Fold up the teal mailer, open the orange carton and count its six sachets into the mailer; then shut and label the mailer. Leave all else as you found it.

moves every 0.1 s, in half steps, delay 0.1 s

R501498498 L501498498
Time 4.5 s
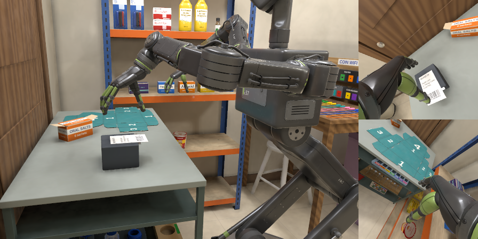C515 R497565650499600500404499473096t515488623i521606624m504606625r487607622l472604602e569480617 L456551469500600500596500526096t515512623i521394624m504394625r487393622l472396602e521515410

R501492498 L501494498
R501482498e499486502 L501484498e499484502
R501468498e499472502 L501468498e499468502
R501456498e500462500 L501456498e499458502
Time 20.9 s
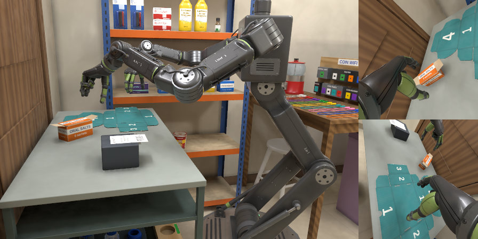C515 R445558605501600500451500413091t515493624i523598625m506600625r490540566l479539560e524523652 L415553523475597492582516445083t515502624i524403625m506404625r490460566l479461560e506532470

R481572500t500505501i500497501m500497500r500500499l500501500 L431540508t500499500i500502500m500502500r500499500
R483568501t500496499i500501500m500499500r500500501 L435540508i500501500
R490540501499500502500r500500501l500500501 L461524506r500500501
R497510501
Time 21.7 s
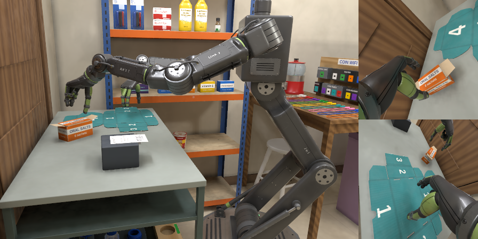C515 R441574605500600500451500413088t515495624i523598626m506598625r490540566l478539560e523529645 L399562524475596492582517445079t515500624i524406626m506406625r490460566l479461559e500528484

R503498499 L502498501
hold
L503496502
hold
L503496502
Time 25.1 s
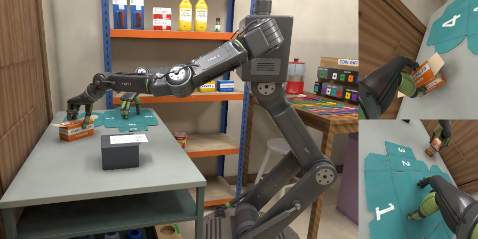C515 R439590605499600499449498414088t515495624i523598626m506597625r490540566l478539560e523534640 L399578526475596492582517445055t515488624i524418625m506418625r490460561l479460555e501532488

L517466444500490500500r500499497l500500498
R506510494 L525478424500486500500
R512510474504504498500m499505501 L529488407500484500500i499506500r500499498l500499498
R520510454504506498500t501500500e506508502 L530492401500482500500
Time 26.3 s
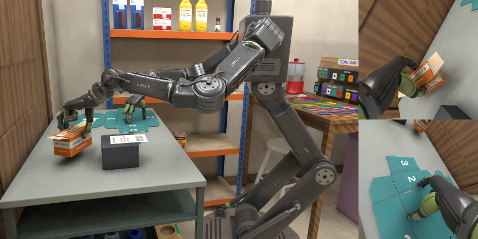C515 R449590582498600500434498425091t515495624i523598626m506603625r490540566l478539560e529541641 L416572467478596484596518478055t516488624i523418626m506417625r490457556l478459551e524535448

R536508447502516497500m502497500 L521510423500484500500
R535508449502516497500 L516518446500490500500
R535508449500514496500m502497501 L511526469500494500500
R533506452500514496500t500501501m502497501 L506530487
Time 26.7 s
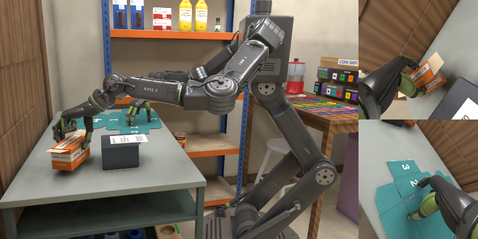C515 R456590571498600500425498434090t515494624i523598626m507600625r490540566l478539560e530545638 L420575452480596482598517488056t516488624i523418626m506417625r490457556l478459551e528535444

R522506469 L503518499
R512508489502502497500
R508508498m500498500 L502498504498500499500
Rt501506501i500497500m500496500r500500499l500500499
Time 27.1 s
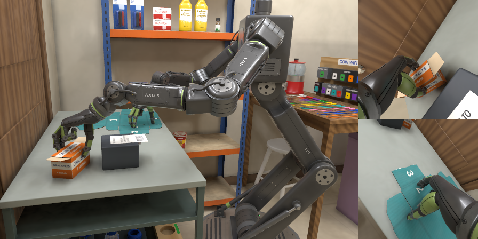C515 R458590566498600500421498438089t514495625i523598626m507599625r490540566l478539560e531547636 L420579451481596481598517488055t516488624i523418626m506417625r490457556l478459551e528536445

Rt501512502i500495501m500493501r500500497l501500497
Rt501515502i500494501m500492501 Lt500489499i500505500m500506499
Rr500500497 Lt500496500i500502500m500502500
Rt501509501r500500497l501500498 Lt500501500i500499500m500499500
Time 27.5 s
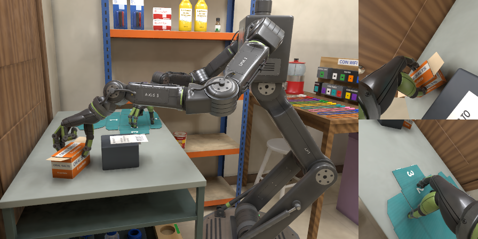C515 R459590565499600500421499438081t514499626i523594626m506597625r490540564l479539557e530547636 L420579451481596481598517488055t516488624i523418626m506417625r490457556l478459551e528536445

Rt501505500i500501500m500497500l500500498 Lt500503500i500497500m500497500
Rt501501500i500502500m500499500r500500497l500500498 Lt500505500i500495500m500495500
Rt501499499i500503499m500501500r500500497l500500498 L502498501t500513500i500488500m500488500r500502504l500500503
Rt501498499i500504499r500501498l500501498 Lt500510500i500492500m500492500l500501503
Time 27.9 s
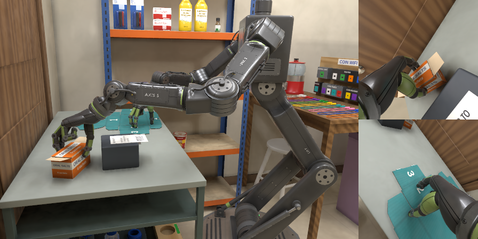C515 R459590565499600500422499438077t514502626i523592627m506595625r490540560l479540555e530547635 L420579451481596481598517488065t515492624i524413626m506412625r490457556l478459551e528536445

Rt501497499r500502500l500501500 Lr500502507l501502506
Rt501497500i500502500m500502501r500501502l500500501 Lr500500504l501501504
R505508503t501497500l500500502 Lr500500504l500500503
Rt501497500i500501500r500500503l500499502 Ll500500502
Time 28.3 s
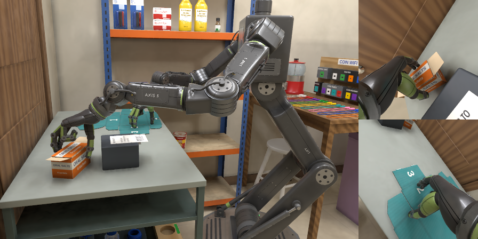C515 R459590565499600500422499438080t514500625i523596626m506595625r490541560l479540554e530547635 L420579451481596481598517488080t515501624i524406626m506406625r490459562l478460556e528536445

Rl501499502 Lr500500502
Rt501498500r500500502l501499502 Lr500500502
R502504504 L502494501t500504500i500495500m500496500l501500501
R502486508501502498500i500501500r500499502l500500501 L502476501r500501501
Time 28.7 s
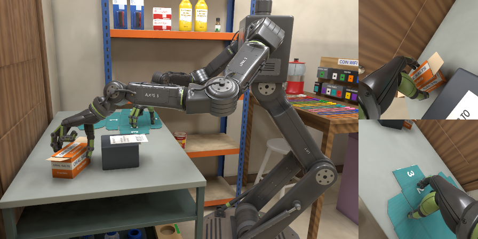C515 R459590565499600500422499438084t515497625i523597626m506595625r490541563l479539557e531547636 L420579451481596481598517488082t515502624i524405626m506405625r490459565l478460559e528536445

R496466517501506498500m500503500l500500501 L502454501r500501501
R482462543499516497500t500498500r500500502l500500502 L502440501
R470478573500526496500r500500502 L502436504
R471490572500524496500 L501446506
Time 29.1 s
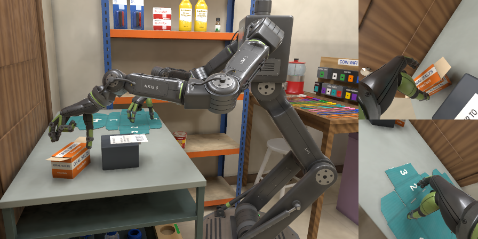C515 R455584575501600500415501448088t515495625i523598626m506598625r490540565l479539559e530544639 L420568451481596481598517488088t515505624i524401626m506402625r490460566l479460559e528532443

R486496536501512498500l500500501 L502474504
R497498508t500500499
L503498499
hold
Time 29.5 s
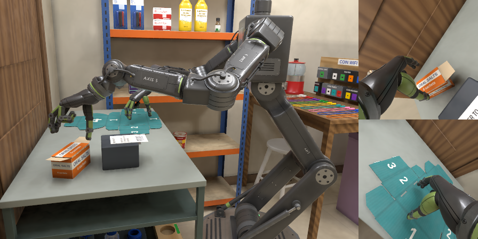C515 R453584579502600501412502452088t515495625i523598626m506598625r491540566l479539560e530543641 L420565451481596481598517488088t515505624i524401626m506402625r490460566l479460559e527531442

hold
R469496575499526497500 L508460529501510498500
R438496645500550496500 L513428554502522497500
R438494648500550496500 L516438567500528496500
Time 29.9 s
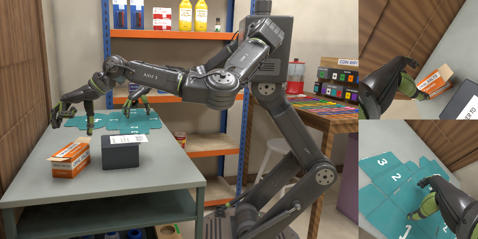C515 R446583594504600500405504469088t515495624i523598626m506598625r491540566l479539560e531541644 L421557456481597483597516481088t515505624i524401626m506402625r490460566l479460559e526529441

R450496615501542498500 L519470574502530494500
R455494600501538498500 L521486575502530494500
R457494596502536497500 L521490575502532494500
R456494598502536497500 L520490580503534492500
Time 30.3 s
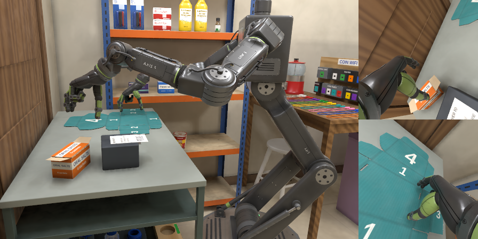C515 R435583618507600499400507499088t515495624i523598626m506598625r491540566l479539560e528537645 L425553473482598488590512459088t515505624i524401626m506402625r490460566l479460559e524528443

R457498596501534498500 L521490582503534492500
R466506578501528498500 L521490582502532494500
R476516556503520499500 L520490580503532495500
R489528529502510501500 L521490578503534495500
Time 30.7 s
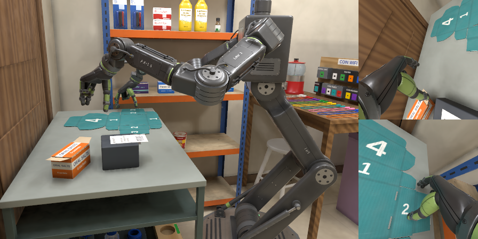C515 R427585635509600498402509520088t515495624i523598626m506598625r491540566l479539560e523533642 L429551491484599494577508437088t515505624i524401626m506402625r490460566l479460559e520529447

R500536507502504501500 L521490578502534494500
R514526493 L522490581503534492500
R525508483 L522492581503532492500
R535506475499504497500e521514516 L523496579502532494500
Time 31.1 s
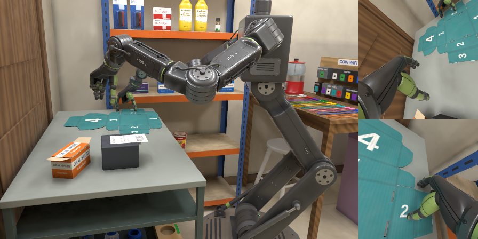C515 R429589635507600499403507522089t515495624i523598626m506600625r491540566l479539560e525536642 L434550509489599499559506419088t515505624i524401626m506402625r490460566l479460559e513529455

R540506467499508497500 L522504576500532496500
R542506460499510497500 L525516573499530497500
R544506457498510496500m501497501 L530524569499530497500
R545506455498512496500m501496501 L532532565498530499500
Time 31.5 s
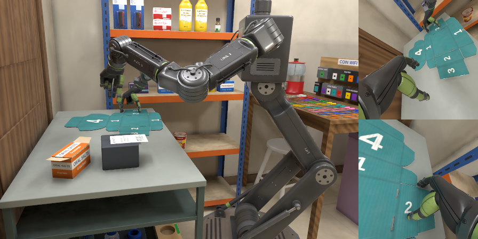C515 R436589627507600498405507529090t515495624i523599626m506601625r491540566l479539560e530540645 L439553525491600501538504408088t515505624i524401626m506402625r490460566l479460559e509531463

R545506455499512497500i501500499 L531538563497530501500
R545506455498512496500m500495501 L531540563499530502500
R545506455498512496500i501500500m500495502 L532540565500528500500
R546506454499512494500 L533542567498528499500
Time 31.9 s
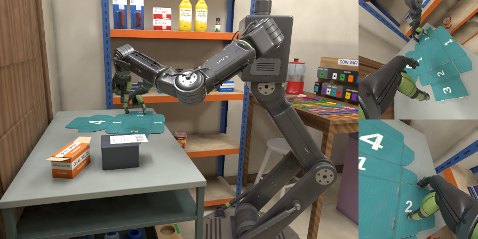C515 R445589618506600497408506538090t515495624i524599625m506600625r491540566l479539560e534544645 L446562540491600501516503401088t515505624i524401626m506402625r490460566l479460559e508535471

R546506454499512494500m500495501 L533542564497530501500
R546508454498512496500i500499500m500494501 L531540563497530501500
R544508457498512496500 L529536559497526501500
R530506472499508494500 L520520536499516502500
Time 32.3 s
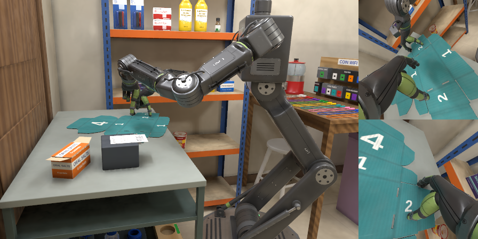C515 R453589609505600497412506547089t515495624i524599625m506600625r491540566l479539560e536548642 L452572554491600501494500400088t515505624i524401626m506402625r490460566l479460559e506538481

L510504511
L503498499
Rm500494500
Ri499499500
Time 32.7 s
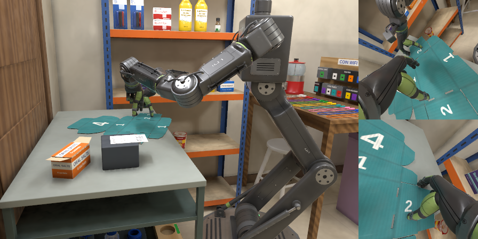C515 R454589608506600497413506548089t515495624i524599625m506599626r491540566l479539560e536549641 L453573555491600501492500400088t515505624i524401626m506402625r490460566l479460559e506538481

hold
Ri499499501
Ri500500501
R507506497 L501498498
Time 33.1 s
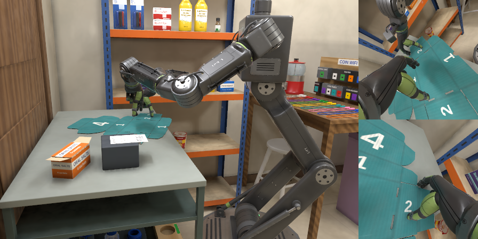C515 R454589608506600497413507548088t515495624i523598626m506598625r491540566l479539560e536549641 L453572555491600501492500400088t515505624i524401626m506402625r490460566l479460559e506538481

hold
hold
R516476489497496501500t500508501i501496500m500491501e501494513 L501504498
R529448481496492507500t500514500i501490499m500487500 L499508497
R544446469496486517500m500502500 L501508498
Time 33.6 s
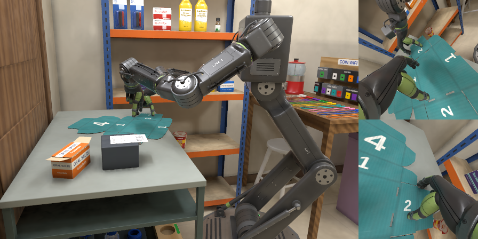C515 R456586606505600496412506546080t515499625i524595626m506591626r491540566l479539560e536548642 L453574555491600501492500400088t515505624i524401626m506402625r490460566l479460559e506539481

R560466455494482525500t500510500i500491500m500507500 L503506499
R572480447493478529500t500511500i500488500 L503508499
R578488441494474532500t500510500i500488500 L501508498
R580494437493474536500t500502500i500501500m500495500r500500499l500500499e571518526 L501508498
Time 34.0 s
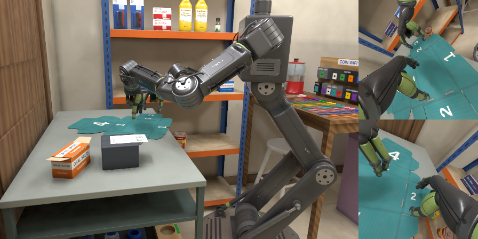C515 R471579594483598491406486530057t515516624i524579625m506596626r491540566l479539560e550553650 L453576555491600501492500400088t515505624i524401626m506402625r490460566l479460559e507540481

R580498437493474536500t500501500i500496500m500496500r499500500l501500500 L501510498
R582498439493472536500t500502500m500489500 L501510498
R574496443493474533500i500495500m500488500 L501508498500498500500
R548496462494484520500t500502500i500498500m500488500 L501504498
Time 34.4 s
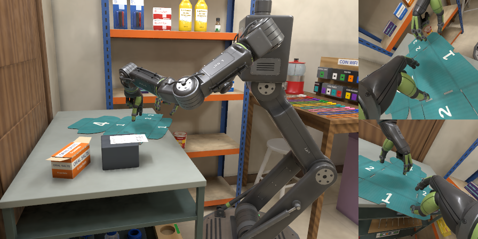C515 R487578581460589480409462513048t515518624i524575626m506585626r490540566l479539560e566556654 L453578554491600501493500400088t515505624i524401626m506402625r490460566l479460559e508540482

Rt500499500i500499500m500500499
R501500498t500506499i500496499m500500499r500500499l500500499
Rt500501500i500500499m500495500r501500500l499500500
Rt500503500i500499500m500496500l500500499
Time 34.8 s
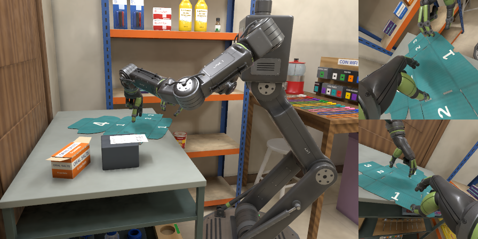C515 R489578579458588479409459511041t515521624i524573625m506581625r490540566l479539559e568557654 L452579554491600501493500400088t515505624i524401626m506402625r490460566l479460559e508540482

Rt500497500i500502500m500497500l500500501
R503502499502500501500t500498500m500497500 L501500498
R503522492502500508500i500501500r499500500 L502516497500502500500
R502542485502502515500 L502530497500504500500
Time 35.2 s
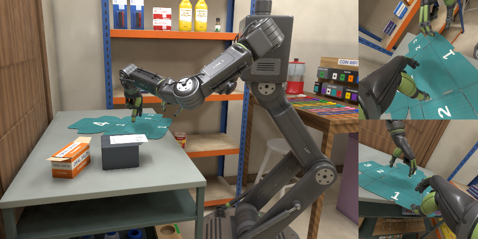C515 R489579579457588479410458511042t515519624i524575625m506576625r491540566l478539560e568557654 L452579554491600501493500400088t515505624i524401626m506402625r490460566l479460559e508540482

R502550489503502518500e527518484 L502536497
R500548496501500517500e523510491 L502534497
R498536499501500510500 L502530497
R496524500 L503524499
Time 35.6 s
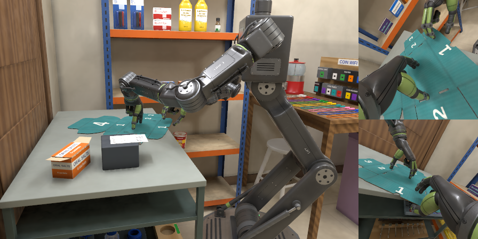C515 R488591577446582481416447511041t515519624i524575625m506575625r490540566l478539560e574561650 L452588554491600501491500400088t515505624i524401626m506402625r490460566l479460559e509543483

R487510501 L503522499
R481500504 L500520500
R479496503 L501526498m500499500
R479498503 L502532497
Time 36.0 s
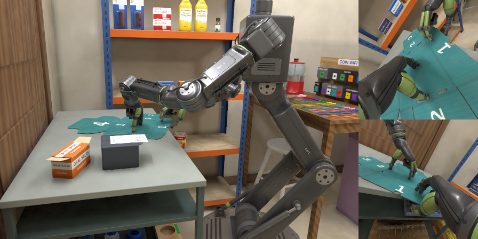C515 R485592578446582481416447511041t515519624i524575625m506575625r490540566l478539560e573561649 L452589554490600503491502400089t516506624i524402626m506402625r490460566l479460559e510544484

L502534497t499499500i499499499m500498500
R493500500 Lm500499500
Lt499498501
Lt499497501
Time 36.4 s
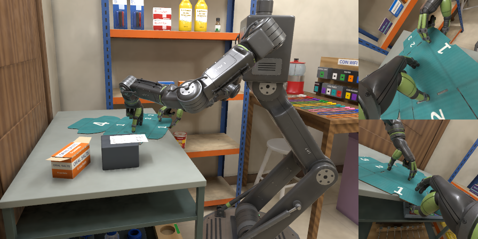C515 R484592578446582481416447511043t515517624i524575625m506575625r490540566l478539560e572561649 L452590554491600503491502400090t515507624i524403625m506401625r490460566l479460559e510544484

Rt500502500 Li499498500
Lt499496501i499497500
R494500501
R492502502t500503500
hold
R493502500 Lt499496500i499496499
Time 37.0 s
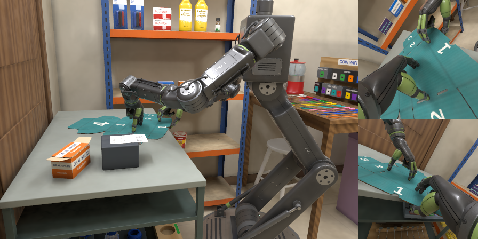C515 R483592578446582481416447511043t515517624i524575625m506575625r490540566l478539560e571561649 L452590554491600503491502400089t515506625i524403626m506401625r490460566l479460559e510544484

Lm500501500
Rt500504500 Lt499495500
Lt499495501
R494494501
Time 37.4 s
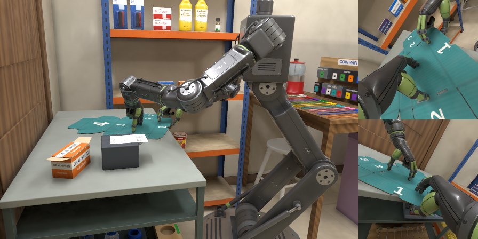C515 R483592578446582481416447511042t515518625i524575625m506575625r490540566l478539560e571561649 L452590554491600503491502400091t515506624i523401625m506401625r490460566l479460559e510544484

R494488501500500496500
R489476502498500492500 Lt499494501i500498500m500501501
R485464502499500487500 Lt499493501
R473456504497500482500t500505499e452480512
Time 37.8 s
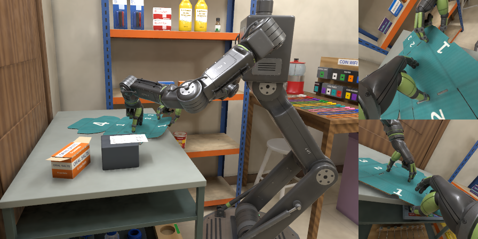C515 R482587578451585480413452511044t514516625i524575625m506575625r490540566l478539560e568560650 L452590554490599502491501400092t515507624i523400625m506401625r490460566l479460559e510544484

R462452504497500479500t501507499e439476511 Lt499492501i501500500
R449458505496500476500e431474503
R441468507497500472500t502508499 Lt498492502m500501502
R436480507497500472500t502509499 Lt498491502i501501501
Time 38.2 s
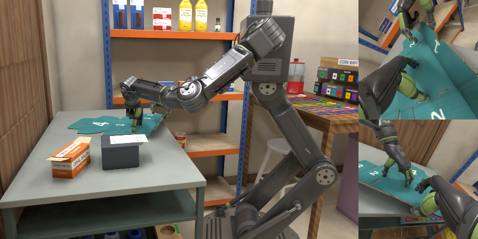C515 R473580579466592478406468512045t514515624i524575625m506575625r490540566l478539560e554554651 L452590555490599502492501400092t516507624i523399625m506401625r490460566l479460559e510544484

R435492506498500473500 Li501502501m500502502
R438506508497500475500t502511499
R442516508496500476500 Lt498491502i501502500
R454520506497500482500t502511499 Lt497490502i501502500
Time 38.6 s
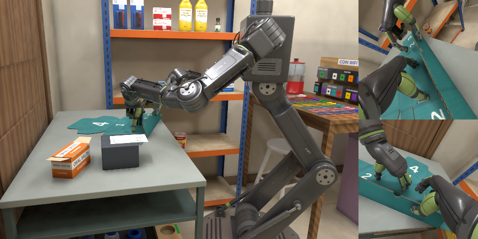C515 R462580581485596476402487512044t515516624i524575625m506575625r490540566l478539560e542550647 L452590555490599502492502400091t516506624i523400626m506401625r490460566l479460559e510544484

R462522504498500489500
R477514502499500494500t501511499 Lt499493502m500503501
R487508501t501512499 Lt499489501i500504501m500505500r500500498l500500499
Rt501514498 Lt500484502i500507502m500508501r500500497l500500497
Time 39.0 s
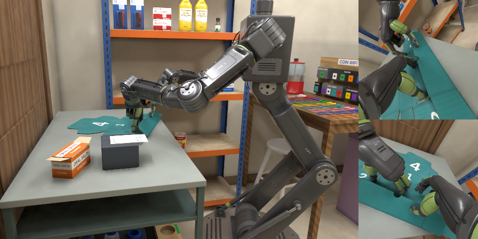C515 R458583581491596475401493512045t515515625i524575625m506575625r490540566l478539560e539548645 L452590555490599503492502400090t515506625i524401625m506402625r490460566l479460559e510544484

Rt501515498
Rt501516498 Lr500500497
Li500507501r500500497l501499498
R496504502t502517498 Ll501499498
R523488498t502518497e507496514 Lm501507500r500500497l501499498
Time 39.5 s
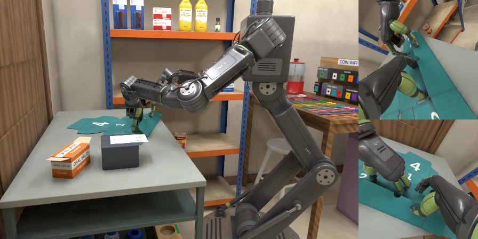C515 R458583581491596475401494512045t515515625i524575625m506575625r490540566l478539560e539549645 L452590555490599503492502400090t515506625i523401626m506402625r490460561l479460555e510544484

R555466495501502498500 Ll500500498
R571454500502500497500 Lr500499497l500500498
R573456511505500496500t500503499 Lt500485502m500504501l500500498
R568464531510500492500t499499500 Lt499488502i500506501m500502501r500499498l500499498
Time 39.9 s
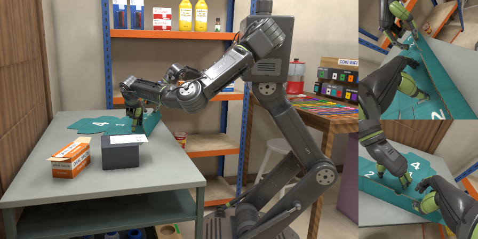C515 R470575581491597476401494512029t517531622i524575625m506575625r490540566l478539560e543547651 L452590555490599502491501400089t516506625i524400625m506405625r490459558l479459553e510544484

R565476551514498490500t498490502 Lt499490501i500505501m500501501r500499498
R567488559513496491500t498488502 Lt499492501i500504501
R569500559509492494500t499490502 Lt499493501i500503501m500500501r500499500l500500501
R563516550505488496500e565466561 Lt499494501m500499501r500499502
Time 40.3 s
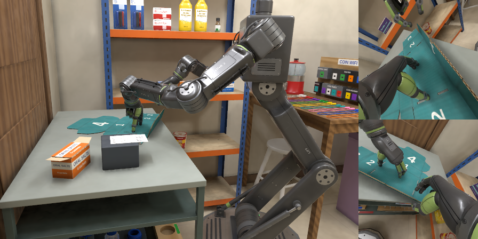C515 R486570592496599485401498510038t515522624i524575625m506575625r490540566l478539560e552542663 L452590555490599502491501400089t516506624i524401625m506405625r490458556l478458551e510544484

R555532540503486499500e568468553 Lt499495501r500500503l501501503
R536546525500488500500e557482534 Lt499496501i500502500m500498501r500501503l501501503
R515558514500488500500e539494518 Lr500501503l501501503
R490550508501486503500 Lr500501503l500501502
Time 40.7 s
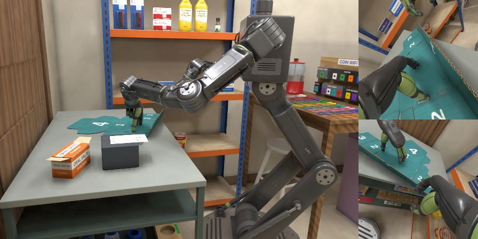C515 R496578600498599486400498501041t515519625i524575625m506575625r490540566l478539560e564538671 L452590555490599503491502400089t516507624i524401625m506405625r490459560l479460554e510544484

R472534506501482503500 Lt500497500i500501500m500497500l500501502
R463516517501466503500 Lr500500502
R458502528501450506500 Ll500500502
R451494528500448507500m500501500 Lr500500502
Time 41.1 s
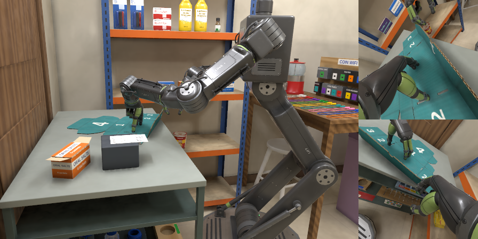C515 R492585603498599486401496484041t515519625i524575625m506574625r490540566l478539560e565535673 L452590555490599502491501400089t516507624i524400625m506405625r490459562l479461557e510544484

R445492519500456507500
R446490506500472504500
R452492490
R457494477501508498500m500502500
